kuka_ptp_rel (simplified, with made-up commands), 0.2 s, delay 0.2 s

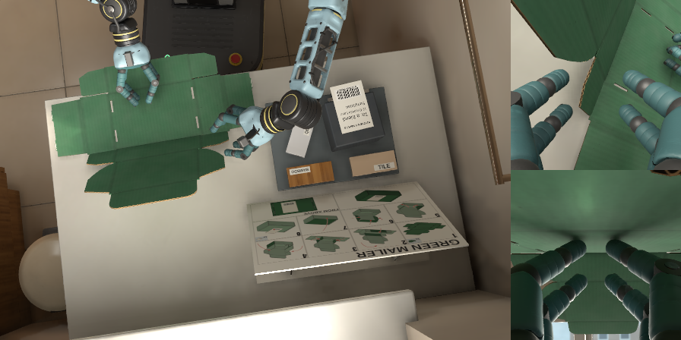R joints -2 29 -55 102 -40 -44 -17, 430 -76 831, 82 17 -55, -21 98 0, 16, tips 19 -16 131, 19 16 131, -19 16 131, -19 -16 131. L joints 26 27 -27 72 78 -70 47, 532 138 895, 15 -70 -69, -77 -52 36, 46, tips 19 31 131, 19 -31 131, -19 -31 131, -19 31 131. Torso joints 811. Base. Camera 752 208 2134, -12 0 -99, -3 100 0

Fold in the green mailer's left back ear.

R: GRIP(34.8)
R: SET_index({index_x 0.0, index_y 1.2, index_z 0.2})
L: PTP_REL {A1 1.62, A2 0.51, A3 -3.35, A4 -0.48, A5 -4.00, A6 -1.49, A7 -1.49}
L: GRIP(46.0)
